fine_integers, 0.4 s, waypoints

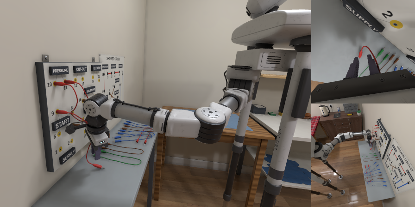R 840 162 878, 13 -24 -96, 60 -75 27, 26. Base. Camera 618 771 1247, 0 -97 -24, -100 -1 6
83985,16203,87821,27072,9399,587,2600,0,0,0

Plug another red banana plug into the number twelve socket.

83380,15811,88346,28183,6284,1726,2600,-4,-67,-1
